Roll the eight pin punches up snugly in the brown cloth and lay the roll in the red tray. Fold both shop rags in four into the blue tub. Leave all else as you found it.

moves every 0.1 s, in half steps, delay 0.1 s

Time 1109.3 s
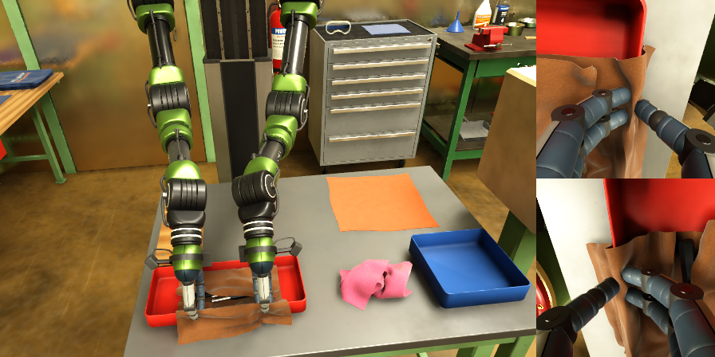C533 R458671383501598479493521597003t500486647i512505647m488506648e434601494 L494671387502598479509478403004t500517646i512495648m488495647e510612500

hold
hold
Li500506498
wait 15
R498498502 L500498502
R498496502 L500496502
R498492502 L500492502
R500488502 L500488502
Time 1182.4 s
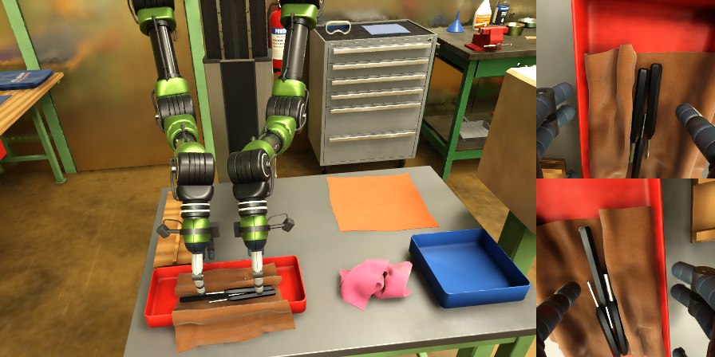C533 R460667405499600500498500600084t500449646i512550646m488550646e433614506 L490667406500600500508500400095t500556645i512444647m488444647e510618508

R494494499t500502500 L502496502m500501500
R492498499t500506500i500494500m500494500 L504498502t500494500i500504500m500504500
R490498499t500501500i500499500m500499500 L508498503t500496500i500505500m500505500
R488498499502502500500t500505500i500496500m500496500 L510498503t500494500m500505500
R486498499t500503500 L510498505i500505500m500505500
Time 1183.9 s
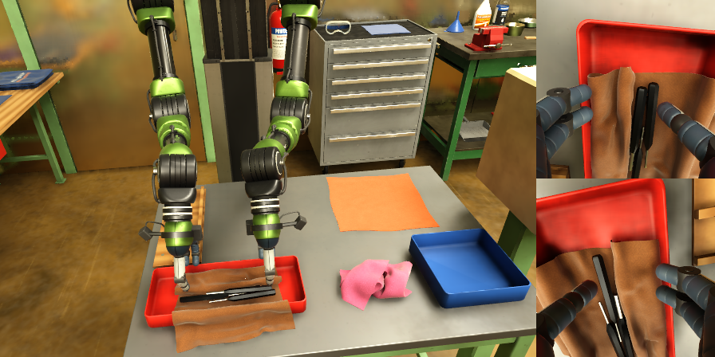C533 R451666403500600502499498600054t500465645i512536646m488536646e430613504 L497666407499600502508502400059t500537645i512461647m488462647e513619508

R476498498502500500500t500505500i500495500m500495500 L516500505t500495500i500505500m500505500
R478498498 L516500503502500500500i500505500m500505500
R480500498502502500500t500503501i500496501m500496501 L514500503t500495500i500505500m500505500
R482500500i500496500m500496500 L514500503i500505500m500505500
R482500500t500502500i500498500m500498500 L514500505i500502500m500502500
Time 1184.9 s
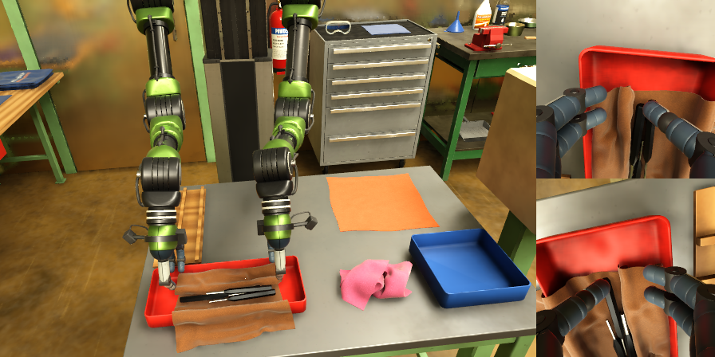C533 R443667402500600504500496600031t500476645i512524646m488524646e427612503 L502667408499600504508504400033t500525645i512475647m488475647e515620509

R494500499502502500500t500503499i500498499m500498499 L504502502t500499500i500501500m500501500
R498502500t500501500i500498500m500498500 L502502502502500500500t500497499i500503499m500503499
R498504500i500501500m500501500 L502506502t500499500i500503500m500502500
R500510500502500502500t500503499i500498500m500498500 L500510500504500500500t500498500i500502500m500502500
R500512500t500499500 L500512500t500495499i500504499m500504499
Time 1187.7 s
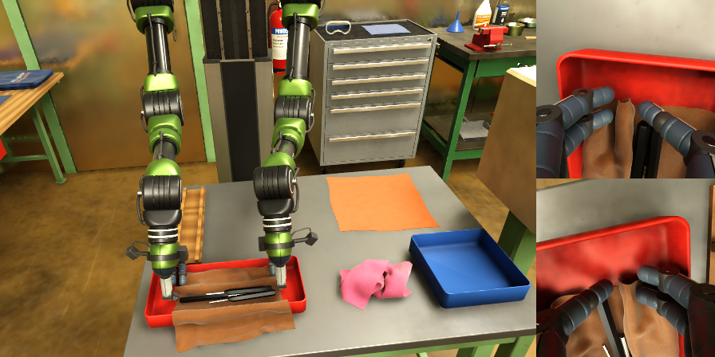C533 R443676401500599511501489599021t500480646i512519647m488517646e427607498 L502676407499600510508510401022t500520645i512481647m488481646e515618506

Ri500499500 Lt500493498i500506498m500505499
R498502502m500502501 Lt500486495i500511496m500510497
Lt500482492i500514495m500514495
Rm500503502 Lt500489496i500509497m500509497
Lt500499501i500503501m500503500
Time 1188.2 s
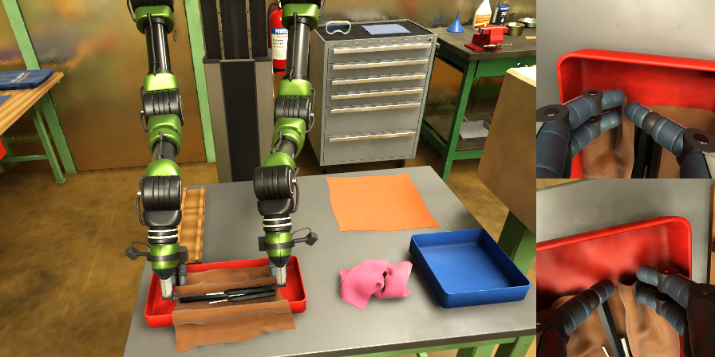C533 R443676401500599511501489599020t500481646i512518646m488516646e427607497 L502676407499600510508510401000t500506640i512492643m488491643e515618506

Rt500501500m500502501 Lt500502502i500499501m500500501
R500500504t500505498i500497499m500498499 Lt500504502i500498501m500498501
R500500502t500503500i500497500m500499500 Lt500506503i500495502m500496502
Rt500504498i500497499m500498499 Lt500508504i500494503m500494503
R500498500t500510496i500492497m500492498 L500498500i500495502
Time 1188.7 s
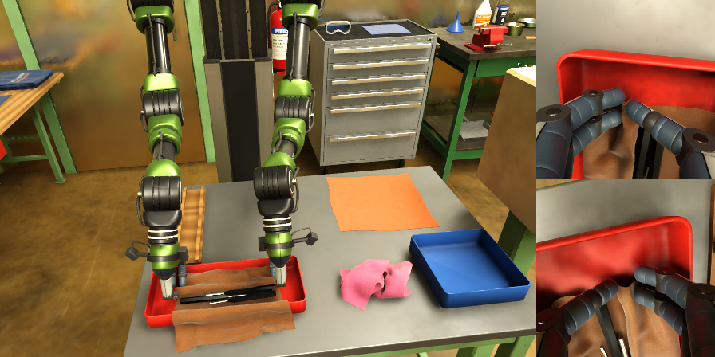C533 R443676401500599511501489599014t500484645i512516646m488515646e427607497 L502676407499600510508510401004t500511643i512489645m488489645e515618506

Rt500502500i500499500m500500501 Lt500504502
Rt500502500i500499500m500499500 Lm500499500
Rm500498499 Lt500501500
Rt500502500i500499500m500497499 Lt500496500i500504500m500505500
Lt500495500i500505500
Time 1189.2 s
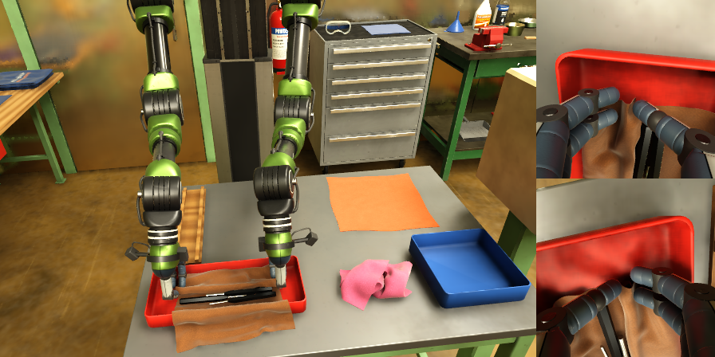C533 R443676401500599511501489599009t500487644i512513645m488514646e427607497 L502676407499600510508510401013t500515646i512486646m488486647e515617505

R500498500 Lt500495500m500505500
Ri500499500m500497499 Lt500495500i500505500m500506500
R500500498t500502499 Lt500495500i500505500m500506500
R500500500i500499500m500496499 Lt500495500i500505500m500506500
Lt500494500i500505500m500507499
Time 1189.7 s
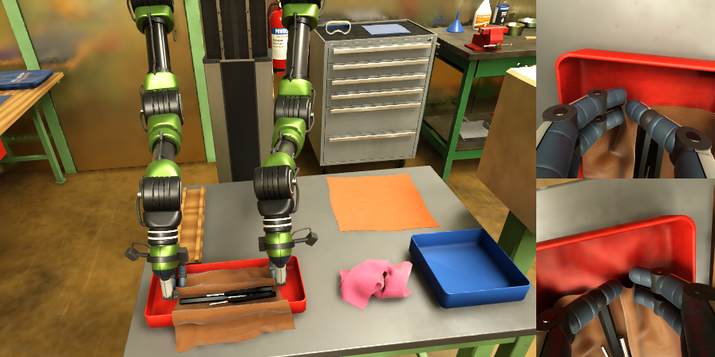C533 R444676400500599511501489599008t500488644i512512645m488515646e428606497 L502676407499600510508510401000t500508646i512493647m488493647e515617505

Lt500494500i500506500
Lt500497498i500502499m500504498
L500500502t500487494i500510496m500512495
Lt500479488i500517491m500519491
Lt500473484i500521489m500523488
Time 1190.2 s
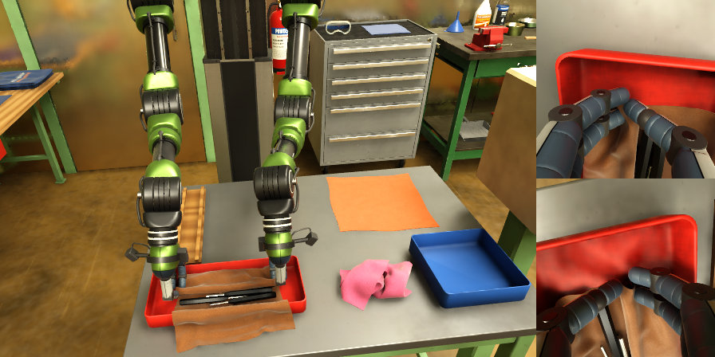C533 R444676400500599511501489599007t500488644i512511645m488515646e428606496 L502676407499600510508510401000t500506647i512496647m488495648e515617505

Li500519490
hold
hold
hold
hold
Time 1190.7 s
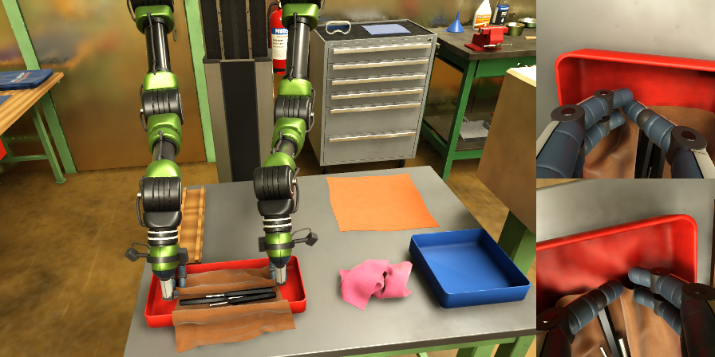C533 R444676400500599511501489599007t500488644i512511645m488514646e428606496 L502676407499600510508510401000t500506646i512498646m488495648e515617505

hold
hold
hold
hold
hold
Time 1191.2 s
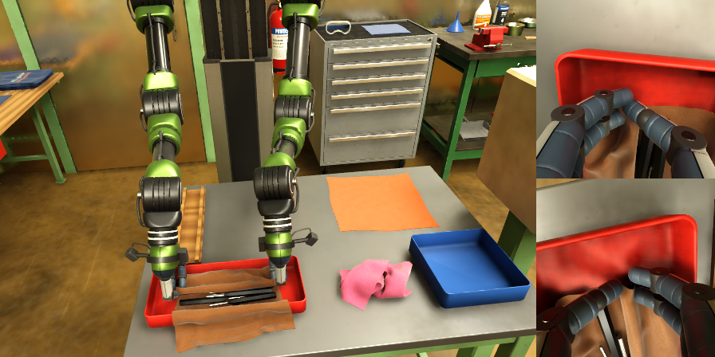C533 R444676400500599511501489599007t500489644i512511645m488514646e428606496 L502676407499600510508510401000t500506646i512498646m488495648e515617505

hold
hold
hold
hold
hold
hold
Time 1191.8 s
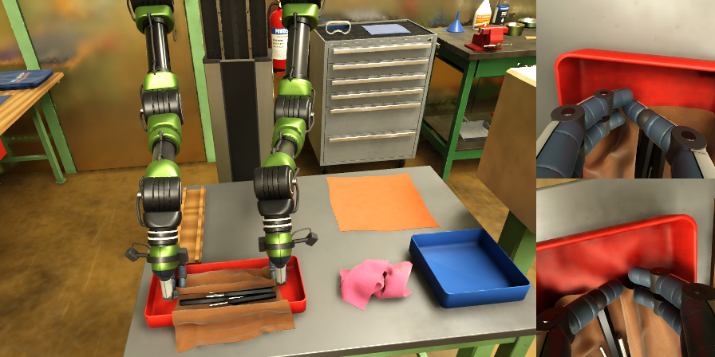C533 R444676400500599511501489599007t500489644i512511645m488514646e428606496 L502676407499600510508510401000t500506646i512498646m488495648e515617505

hold
hold
hold
hold
hold
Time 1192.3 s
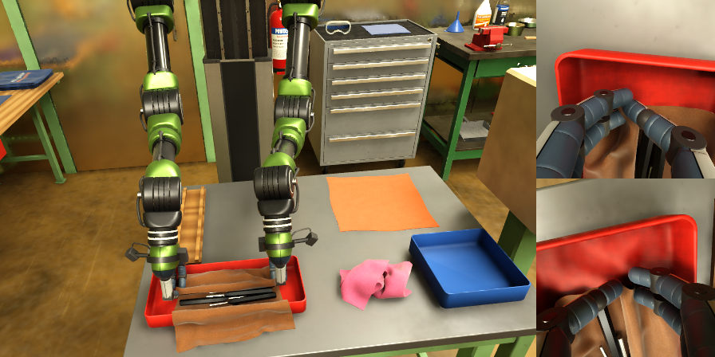C533 R444676400500599511501489599007t500489644i512511645m488514646e428606496 L502676407499600510508510401000t500506646i512498646m488495648e515617505

hold
hold
hold
R498496502 L500496502
R498494504 L500494502
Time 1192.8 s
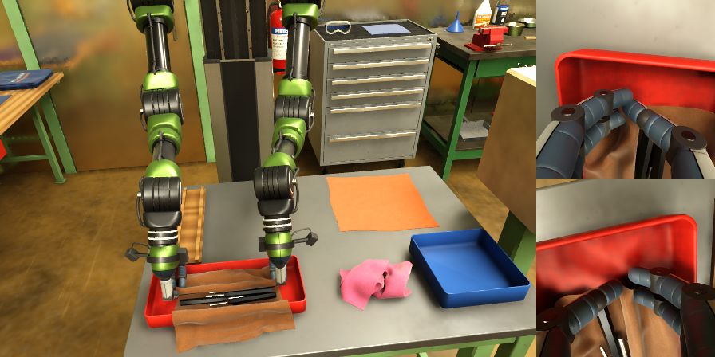C533 R444676400500599511501489599007t500489644i512511645m488514646e428606496 L502676407499600510508510401000t500506646i512498646m488495648e515617505

R498490504 L500490502
R500488504 L500486504
R500484504i500499500 L498482504
R501484506t500502500m500498500 L498482504
R501484506t500503499i500498499m500498499 L498484504
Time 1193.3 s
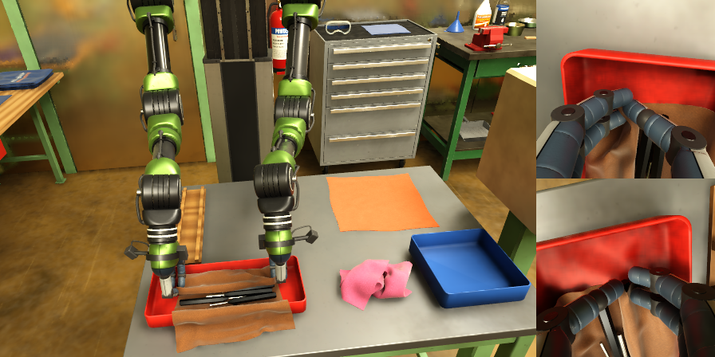C533 R443674401500599511501489599004t500490643i512511645m488511645e427607497 L502674407499600510508510401000t500506646i512498646m488495648e515618506

R500488504i500498499m500498499 L500488504
Rt500499500i500501500m500501500 L500492504
R500494502t500493502i500505502m500505502
Rt500490503i500508502m500508502
Rt500491502
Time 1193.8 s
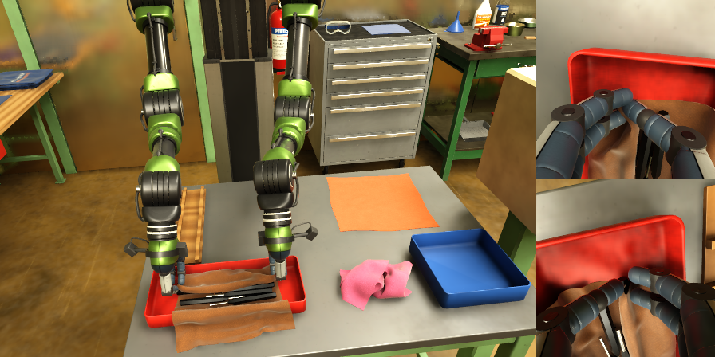C533 R444673401500599511501489599007t500488644i512512646m488512646e427607497 L502672408499600510508510401000t500506646i512498646m488495648e515618506

hold
Ri500502500m500502500
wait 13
R502498504498500500500
R504498504494500501500m500501500
R510500505492500501500
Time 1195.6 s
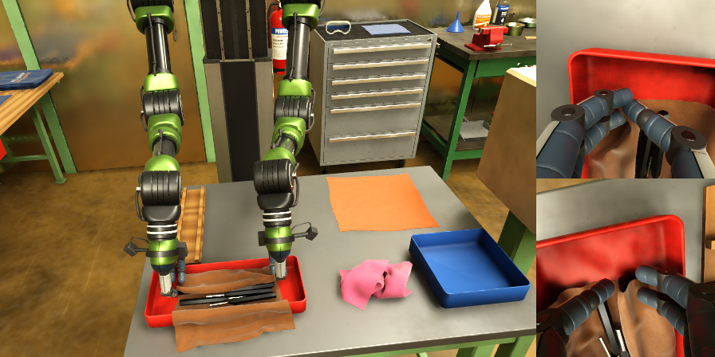C533 R444673401500599511501489599020t500481645i512518646m488518646e427607498 L502672408499600510508510401000t500506646i512498646m488495648e515618506

R514500505490500501500
R519502506490500499500
R519502506490500499500i500501500
R516502505490500499500
R512502505490500501500
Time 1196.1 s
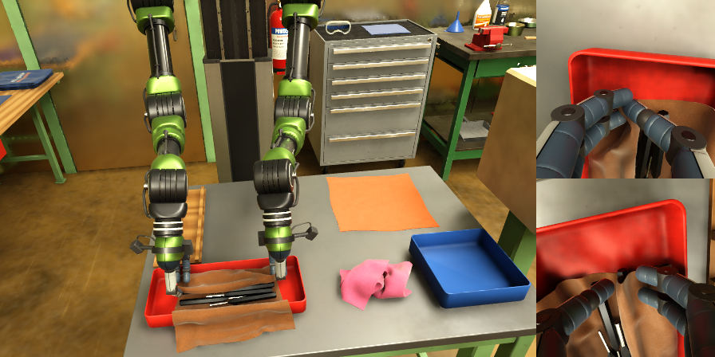C533 R446673401500600505501495600020t500481645i512518646m488519646e428611501 L502672408499600510508510401000t500506646i512498646m488495648e515618506

R508500503
R504498504
R502498504498500500500
hold
Rt500504499i500497499m500497499
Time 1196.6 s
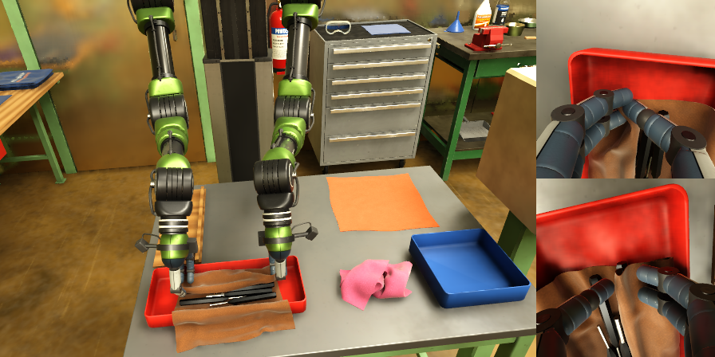C533 R448673401499600500501500600021t500481645i512519646m488519646e429613503 L502672408499600510508510401000t500506646i512498646m488495648e515618506

Rt500501500i500498500m500499500
R498498500t500505498i500496499m500496499
Rt500512495i500491497m500490497
Rt500520491i500485494m500484494
R500498502i500486495
R500498502t500510496i500490497m500491497
